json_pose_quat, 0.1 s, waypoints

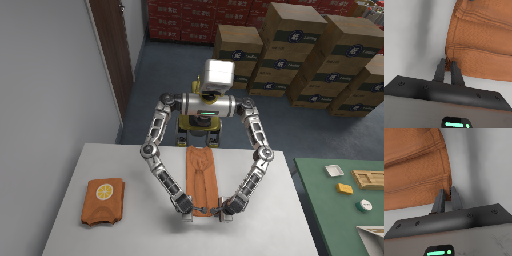R 553 -78 817, -6 22 -97, 100 0 -6, 15. L 555 62 817, -7 -23 -97, -100 0 7, 15. Base. Camera 838 -180 1892, -62 9 -78, 2 99 10
{"right": {"position": [0.553, -0.078, 0.817], "rotation": [0.101, -0.705, -0.700, -0.057], "gripper": 0.015}, "left": {"position": [0.555, 0.062, 0.817], "rotation": [0.105, 0.704, -0.700, 0.057], "gripper": 0.015}, "base": [0.000, 0.000, 0.000]}

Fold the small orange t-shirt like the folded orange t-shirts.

{"right": {"position": [0.549, -0.079, 0.814], "rotation": [0.100, -0.705, -0.700, -0.062], "gripper": 0.008}, "left": {"position": [0.550, 0.062, 0.814], "rotation": [0.105, 0.703, -0.701, 0.061], "gripper": 0.008}}
